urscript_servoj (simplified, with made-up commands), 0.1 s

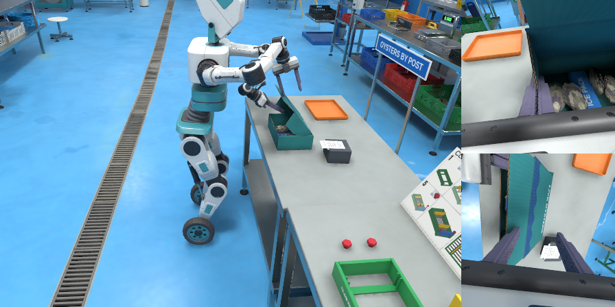R joints 110 46 -86 112 -88 92 -30, 478 -174 288, 35 3 -94, 93 12 35, 77. L joints 91 -7 -117 111 -143 104 135, 456 -26 111, 84 12 -52, 15 -99 2, 2. Torso joints 359. Base. Camera 206 -1927 972, -2 85 -52, 100 3 2
right: servoj([1.9246, 0.7952, -1.5024, 1.9559, -1.5326, 1.6065, -0.5244])
right: rq_move(101)
left: servoj([1.5929, -0.1229, -2.0497, 1.9395, -2.4995, 1.8151, 2.3521])
left: rq_move(250)
set_torso([0.359])
set_base([0.000, 0.000, 0.0000])

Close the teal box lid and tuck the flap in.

right: servoj([1.8985, 0.8379, -1.5078, 2.0555, -1.5471, 1.5865, -0.4681])
right: rq_move(100)
left: servoj([1.5927, -0.1239, -2.0465, 1.9347, -2.4925, 1.8144, 2.3483])
left: rq_move(255)
set_base([0.000, 0.000, -0.0002])
